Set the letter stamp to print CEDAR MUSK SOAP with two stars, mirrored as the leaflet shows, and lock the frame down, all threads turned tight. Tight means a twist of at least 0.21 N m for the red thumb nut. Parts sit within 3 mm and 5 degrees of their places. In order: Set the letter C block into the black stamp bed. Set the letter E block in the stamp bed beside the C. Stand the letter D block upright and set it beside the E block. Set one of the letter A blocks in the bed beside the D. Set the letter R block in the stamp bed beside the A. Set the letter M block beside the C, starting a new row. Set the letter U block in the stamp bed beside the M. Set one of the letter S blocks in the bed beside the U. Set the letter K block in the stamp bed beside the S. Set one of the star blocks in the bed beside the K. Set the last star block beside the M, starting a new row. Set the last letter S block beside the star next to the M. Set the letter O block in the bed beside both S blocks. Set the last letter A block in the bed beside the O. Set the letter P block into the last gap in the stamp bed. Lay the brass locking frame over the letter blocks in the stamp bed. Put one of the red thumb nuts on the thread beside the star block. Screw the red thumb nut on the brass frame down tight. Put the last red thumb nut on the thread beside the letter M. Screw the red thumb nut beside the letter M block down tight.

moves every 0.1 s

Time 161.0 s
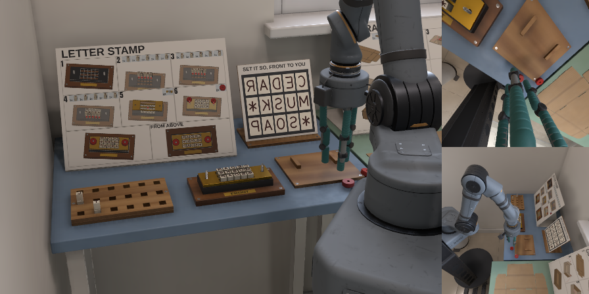C525 R561648544499600500488500599038e569526511

R519520502500491499500
R507514501500497499500
R501507500
hold
hold
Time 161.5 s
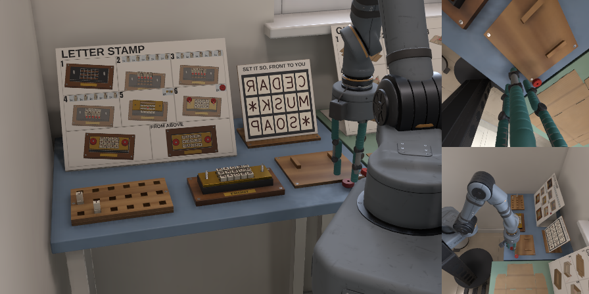C525 R568656545500600500476500597038e572529517

R499505498
R499509497
R499510498
R500509500
R500506500
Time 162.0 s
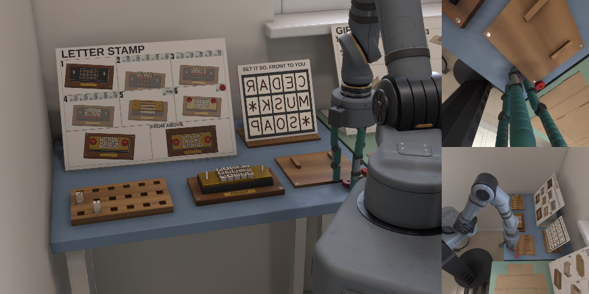C525 R568660544500600500476500597038e571531520

hold
hold
hold
R500501500500500500483
hold
hold
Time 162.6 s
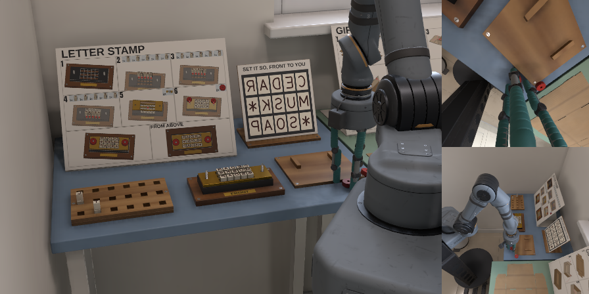C525 R568661544500600500476500597036e571532521

hold
hold
hold
hold
hold
R500486500500498500500
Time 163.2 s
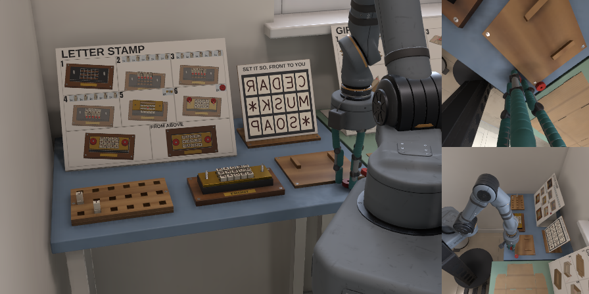C525 R568661544500600500476500597026e571532521

R499473500500495500500
R492465499500490500500
R482465499500484500500
R467474499500478500500
R454485498499474500500
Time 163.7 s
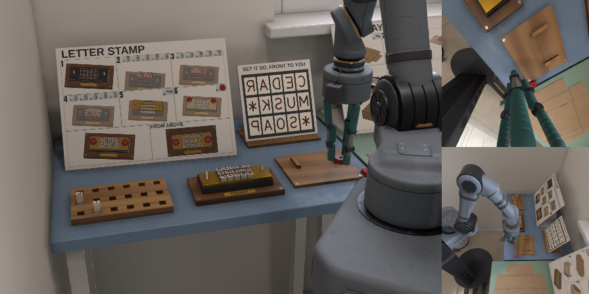C525 R563646544500600501458499591026e569524507

R444494498499468499500
R439498498500463500500
R437500497500460501500
R437500497500459501500
R437500498500459501500
